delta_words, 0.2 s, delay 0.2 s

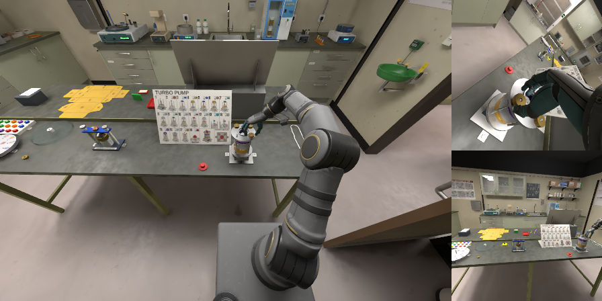R 119 483 510, -5 100 0, -100 -5 3, 33, tips 13 16 105, 20 62 105, 5 62 105. Base. Head 0 50. Camera 687, 0 77 64, 100 0 0

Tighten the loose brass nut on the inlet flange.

R right 1 down 5 near 1 ccw 20 close 1t500500500i500500500m500500500 B500500500
